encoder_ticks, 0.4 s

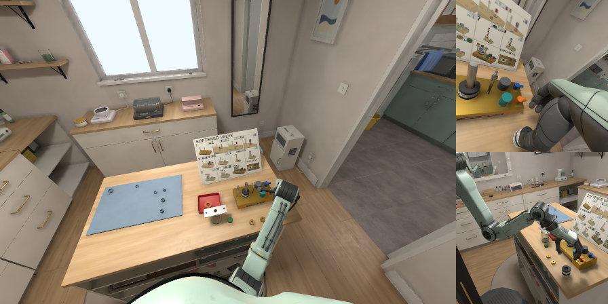R joints 65 15 106 4 -85 -7, 329 -503 121, 0 1 -100, 54 -84 0, 58, tips 19 18 149, 27 94 150, 5 95 150, -16 95 145. Torso joints 718. Camera 67 -45 860, 63 -40 -67, -54 -84 -1
2791,2216,3257,2095,1082,1969,58,19,18,149,27,94,150,5,95,150,-16,95,145,718

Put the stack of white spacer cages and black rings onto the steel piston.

2773,2188,3229,1966,1140,2148,58,19,17,149,27,95,150,5,94,150,-16,95,145,718
